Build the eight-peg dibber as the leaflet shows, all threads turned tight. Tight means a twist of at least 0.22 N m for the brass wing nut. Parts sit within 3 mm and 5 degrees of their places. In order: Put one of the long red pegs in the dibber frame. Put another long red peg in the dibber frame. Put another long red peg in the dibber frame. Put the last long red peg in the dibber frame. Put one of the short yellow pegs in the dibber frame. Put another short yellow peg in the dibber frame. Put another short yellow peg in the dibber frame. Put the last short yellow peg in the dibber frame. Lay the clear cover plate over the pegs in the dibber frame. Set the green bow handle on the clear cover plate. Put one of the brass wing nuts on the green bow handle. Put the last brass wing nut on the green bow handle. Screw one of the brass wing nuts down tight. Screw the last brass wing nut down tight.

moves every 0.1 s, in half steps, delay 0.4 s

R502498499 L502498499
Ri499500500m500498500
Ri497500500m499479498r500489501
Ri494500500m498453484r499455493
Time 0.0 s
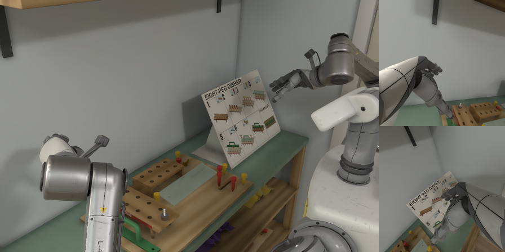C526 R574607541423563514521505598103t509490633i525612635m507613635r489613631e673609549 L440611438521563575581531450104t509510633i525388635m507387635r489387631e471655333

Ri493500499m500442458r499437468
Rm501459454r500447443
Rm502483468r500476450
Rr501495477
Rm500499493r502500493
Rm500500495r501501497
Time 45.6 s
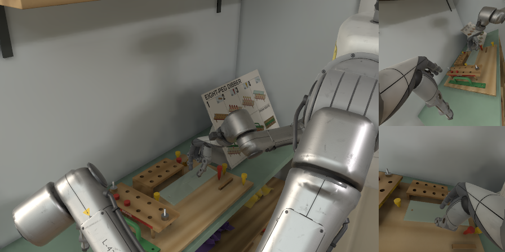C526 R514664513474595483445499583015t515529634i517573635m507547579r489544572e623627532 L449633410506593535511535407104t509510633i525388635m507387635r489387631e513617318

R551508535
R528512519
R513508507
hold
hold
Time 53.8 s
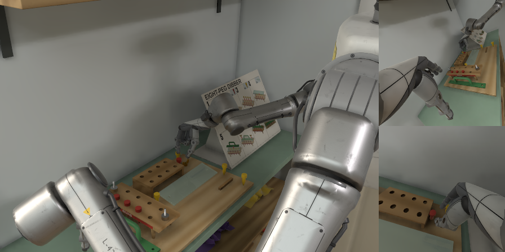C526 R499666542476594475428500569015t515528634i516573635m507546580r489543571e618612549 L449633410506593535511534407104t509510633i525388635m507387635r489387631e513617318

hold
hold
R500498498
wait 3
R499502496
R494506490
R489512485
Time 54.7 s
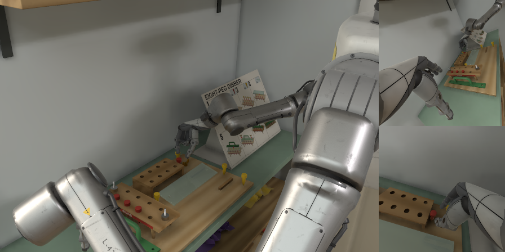C526 R498666542476594475428500569015t515528634i516573635m507546580r489543571e617612549 L449633410506593535511534407104t509510633i525388635m507387635r489387631e513617318

R487514485
R491512487
R496506493t500502500i500499500
R501504496t501505500i500496500
R502502499
Rt501504500i500495500
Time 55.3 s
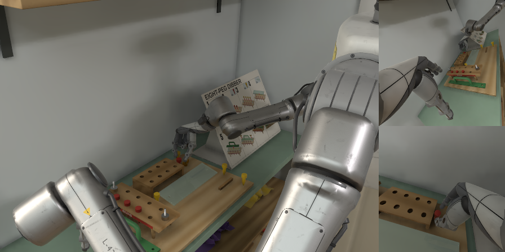C526 R496669539476594475428500569015t515528634i516573635m507546580r489543571e614615546 L449633410506593535511534407104t509510633i525388635m507387635r489387631e513617318

Rt500504500i500495500
Ri500495500
R502496500t500504500i500497500
R502482500t500503499i501496499
R500462498t500507497i501492497m500500498r500500498
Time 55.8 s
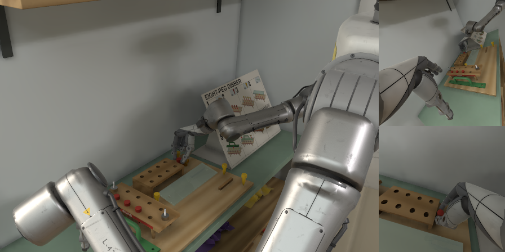C526 R495670538476594475428500569007t516534634i516568635m507546580r489543571e614616546 L449633410506593535511534407104t509510633i525388635m507387635r489387631e513617318

R499440494t501511496i502488496m500500496r500500497e492474523
R499426485t501511497i502490497r500500497e488470526
R493438461t501511497m500500497r500500497e477490509
R485464435500502500500t501511497m500500497r500500497e466514486
R479484415500504500500t501510497i501490497m500500497r500500497e454530468
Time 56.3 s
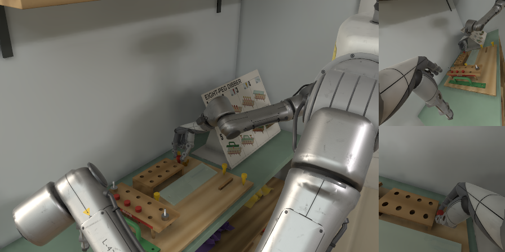C526 R495665538476594475428500569005t516535634i517565635m507547579r489543570e614613548 L449633410506593535511534407104t509510633i525388635m507387635r489387631e513617318

R478496402500504500500t501510497m500500497r500500497e450540459
R477500398t501510497m500500497r500501497e446542452
R477500398500504500500e443540447
R477498398t501510497m500500497r500501498e442536443
R477500398498502500500e442532441
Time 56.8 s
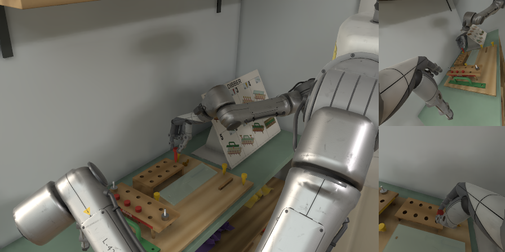C526 R491654523475594476430500571004t516535634i517565635m507547573r489543565e605617544 L449633410506593535511534407104t509510633i525388635m507387635r489387631e513617318

R479500400498502500500t501510497m500501498r500501498e443528439
R479500400500504500500e442526435
R479500400500504500500e442522433
R479500400500504500500t501510497m500501499r499501499e443518431
R478500402e445514429
